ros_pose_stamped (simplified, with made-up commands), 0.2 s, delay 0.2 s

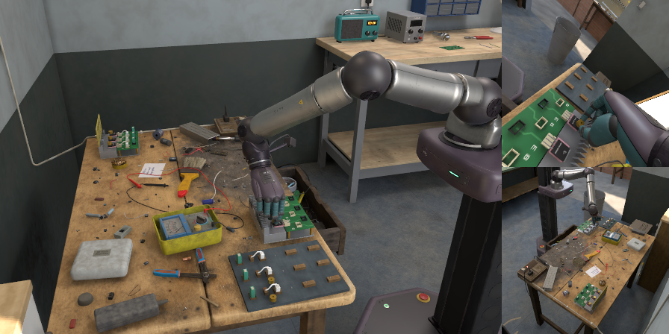R 559 -65 60, 0 0 -100, -12 99 0, 0, tips 12 36 123, 17 58 125, 7 44 73, -10 41 66, -21 40 59. Base. Camera 860 867 714, -22 -86 -46, -97 25 -1
pose: {position: {x: 0.5593, y: -0.0647, z: 0.0596}, orientation: {x: 0.058, y: -0.998, z: -0.002, w: 0.001}}
gripper: {position: 0.0000}
thumb: {thumb_x: 0.0120, thumb_y: 0.0364, thumb_z: 0.1234}
index: {index_x: 0.0171, index_y: 0.0580, index_z: 0.1249}
middle: {middle_x: 0.0068, middle_y: 0.0444, middle_z: 0.0733}
ring: {ring_x: -0.0096, ring_y: 0.0408, ring_z: 0.0659}
little: {little_x: -0.0212, little_y: 0.0399, little_z: 0.0592}
base: {forward: 0.0000, left: 0.0000, turn_left: 0.000}

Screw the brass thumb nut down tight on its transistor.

pose: {position: {x: 0.5581, y: -0.0652, z: 0.0596}, orientation: {x: 0.057, y: -0.998, z: -0.001, w: 0.003}}
gripper: {position: 0.0100}
thumb: {thumb_x: 0.0149, thumb_y: 0.0293, thumb_z: 0.1235}
index: {index_x: 0.0162, index_y: 0.0646, index_z: 0.1249}
middle: {middle_x: 0.0068, middle_y: 0.0443, middle_z: 0.0733}
ring: {ring_x: -0.0097, ring_y: 0.0408, ring_z: 0.0656}
little: {little_x: -0.0208, little_y: 0.0399, little_z: 0.0588}
base: {forward: -0.0001, left: 0.0000, turn_left: 0.000}
